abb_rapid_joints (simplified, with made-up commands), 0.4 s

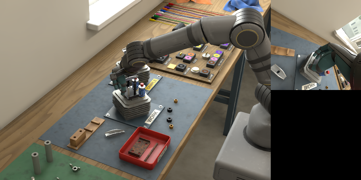R joints -41 24 -25 96 -31 45 75, 545 89 141, 0 -2 -100, 79 -61 1, 29, tips 13 19 104, 18 60 105, 3 60 105. Torso joints 499. Base. Camera 9 1082 887, 36 -75 -55, -90 -44 2
MoveAbsJ [-41.2,24.4,-25.5,95.9,-30.7,45.1,75.3], v10, fine, tool0;
g_MoveTo 29.0;
Set_thumb [12.6,18.8,104.0];
Set_index [17.9,60.3,105.0];
Set_middle [3.3,60.5,104.9];
Set_torso [498.5];
Set_base [0.0,0.0,0.0];

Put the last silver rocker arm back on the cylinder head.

MoveAbsJ [-47.7,35.6,-24.5,95.2,-31.3,41.1,89.8], v300, fine, tool0;
g_MoveTo 29.7;
Set_thumb [12.7,18.3,104.1];
Set_index [17.9,60.9,104.9];
Set_middle [3.4,60.1,104.9];
Set_base [0.0,-0.1,0.0];
